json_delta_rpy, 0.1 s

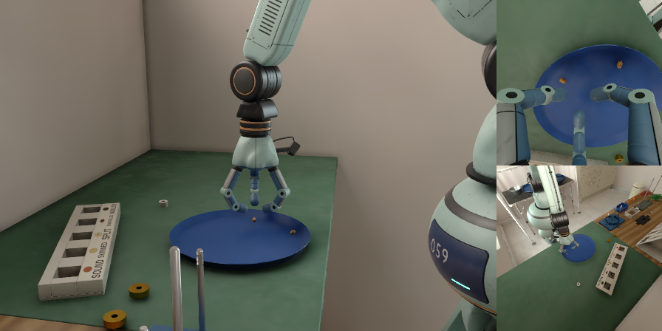R 337 -239 41, 2 2 -100, 20 98 2, 37, tips 0 -28 133, 22 13 133, -22 13 133. Base. Camera 523 631 363, -19 -95 -25, -98 20 0

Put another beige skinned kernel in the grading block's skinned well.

{"arm": {"position": {"x": -1.3, "y": -2.8, "z": -1.0}, "rotation": {"roll": -0.2, "pitch": 0.0, "yaw": 2.7}, "grip": 0.18, "thumb": {"thumb_x": 0.0, "thumb_y": 2.9, "thumb_z": 0.5}, "index": {"index_x": 3.5, "index_y": 1.6, "index_z": 0.7}, "middle": {"middle_x": -3.7, "middle_y": 1.6, "middle_z": 0.6}}}
